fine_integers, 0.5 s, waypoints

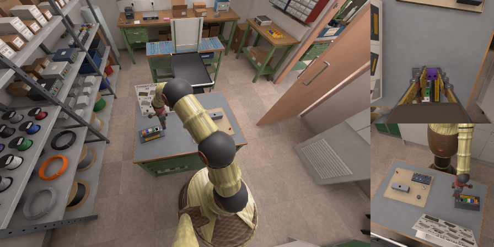R 625 235 125, -1 -1 -100, -99 -17 1, 29. Base. Camera 49 181 1028, 52 -12 -85, -22 -98 0
62534,23505,12483,23878,-20175,-39,2878,0,0,0

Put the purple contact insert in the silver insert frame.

64327,30243,11325,23606,-20599,4,1988,19,4,1
